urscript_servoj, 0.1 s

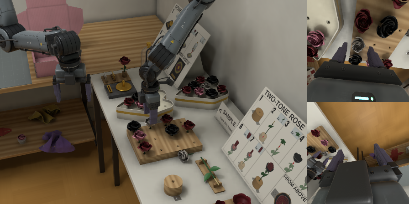R joints 13 -6 -46 96 16 -111 31, 388 55 261, 0 0 -100, 0 -100 0, 94. L joints 31 61 -79 103 -51 -33 42, 289 328 95, 0 0 -100, 97 26 0, 62. Torso joints 632. Base. Camera 1568 247 1048, -82 6 -57, 7 100 1
servoj([0.2349, -0.1070, -0.8053, 1.6801, 0.2747, -1.9320, 0.5486]) # right
rq_move(0) # right
servoj([0.5423, 1.0653, -1.3738, 1.7951, -0.8953, -0.5782, 0.7353]) # left
rq_move(88) # left
set_torso([0.632])
set_base([0.000, 0.000, 0.0000])

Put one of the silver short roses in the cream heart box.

servoj([0.5217, 1.0330, -1.3841, 1.7334, -0.8446, -0.5739, 0.6892]) # left
set_base([0.000, 0.000, 0.0003])
